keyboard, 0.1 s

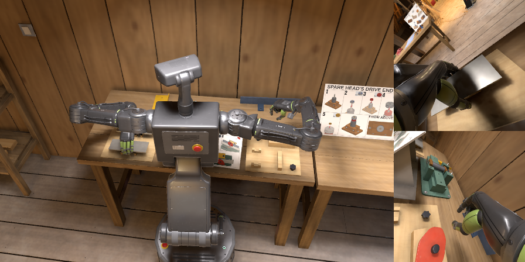R 381 1333 1392, -19 96 18, -71 -27 66, 14, tips 15 26 124, 15 67 125, 6 43 74, -10 40 66, -21 39 59. L -439 1458 1309, 0 100 0, 15 0 99, 86, tips 15 3 124, 21 -98 126, 4 -98 125, -12 -98 122, -27 -93 108. Base. Camera 1501, -2 72 70, 100 3 0

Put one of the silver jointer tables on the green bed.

L> x8 thumb 0 -3 0 index 0 2 0 middle 0 1 0 ring 0 1 0 little 0 2 0
